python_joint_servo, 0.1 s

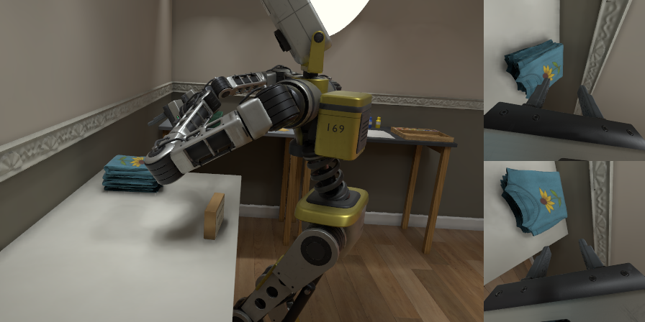R joints 98 42 -100 111 51 -48 -31, 550 -72 1000, 69 38 -61, 54 30 79, 55. L joints 55 25 -60 124 7 -105 -22, 497 93 990, 84 10 -53, 53 6 85, 54. Torso joints 378. Base. Camera -293 1095 1255, 42 -87 -27, -89 -45 6
right.servo_j([1.707, 0.741, -1.747, 1.944, 0.886, -0.833, -0.542])
right.gripper.move(0.055)
left.servo_j([0.951, 0.433, -1.055, 2.159, 0.119, -1.835, -0.390])
left.gripper.move(0.054)
torso.move(0.378)
base.move(0.000, 0.000, 0.000)

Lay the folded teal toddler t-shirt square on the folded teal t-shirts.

right.servo_j([1.738, 0.780, -1.731, 1.991, 0.916, -0.853, -0.552])
right.gripper.move(0.065)
left.servo_j([0.970, 0.460, -1.018, 2.217, 0.165, -1.860, -0.421])
left.gripper.move(0.064)
